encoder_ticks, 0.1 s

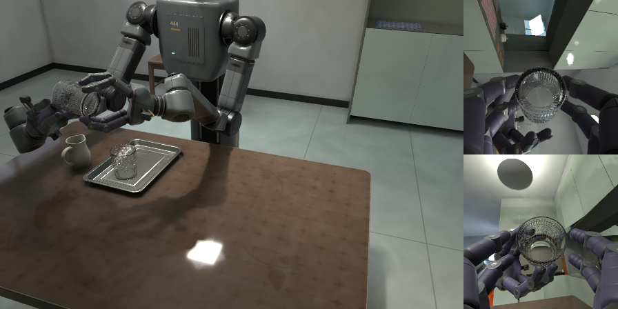R joints 36 5 -3 69 133 -78 14, 745 -10 308, 4 78 62, 100 0 -7, 93, tips 22 -56 176, 22 56 176, -22 56 176, -22 -56 176. L joints 10 -7 -5 121 53 -43 137, 742 51 317, 76 -61 23, -18 15 97, 59, tips 22 39 175, 22 -40 175, -22 -42 175, -22 42 176. Torso joints 527. Camera 1467 781 712, -80 -34 -49, -41 91 2
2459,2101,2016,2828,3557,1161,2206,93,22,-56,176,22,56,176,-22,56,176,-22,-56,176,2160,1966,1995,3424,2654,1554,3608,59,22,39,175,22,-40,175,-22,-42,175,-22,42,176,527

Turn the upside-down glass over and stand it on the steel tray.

2462,2092,2009,2842,3549,1181,2213,87,22,-53,176,22,52,176,-22,52,176,-22,-52,176,2160,1966,1995,3424,2653,1554,3609,44,22,19,170,22,-9,167,-22,-10,167,-22,10,168,527
